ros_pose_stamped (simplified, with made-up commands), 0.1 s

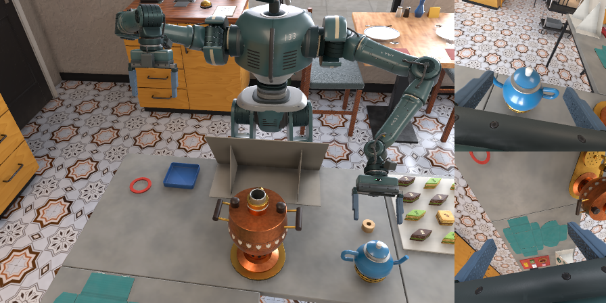R 468 -319 489, 34 0 -94, 0 100 0, 110. L 612 342 189, 90 -1 -43, -1 -100 0, 108. Base. Camera 1332 65 1024, -75 -16 -64, -16 99 -5
right_pose: {position: {x: 0.4677, y: -0.3195, z: 0.4892}, orientation: {x: -0.002, y: 0.985, z: -0.001, w: 0.172}}
right_gripper: {position: 0.1100}
left_pose: {position: {x: 0.6121, y: 0.3421, z: 0.1891}, orientation: {x: 0.845, y: -0.005, z: 0.534, w: 0.003}}
left_gripper: {position: 0.1075}
base: {forward: 0.0000, left: 0.0000, turn_left: 0.000}

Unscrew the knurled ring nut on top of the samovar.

right_pose: {position: {x: 0.4676, y: -0.3194, z: 0.4891}, orientation: {x: -0.002, y: 0.985, z: -0.001, w: 0.172}}
left_pose: {position: {x: 0.6122, y: 0.3421, z: 0.1890}, orientation: {x: 0.845, y: -0.005, z: 0.534, w: 0.003}}
base: {forward: -0.0020, left: 0.0039, turn_left: 0.019}
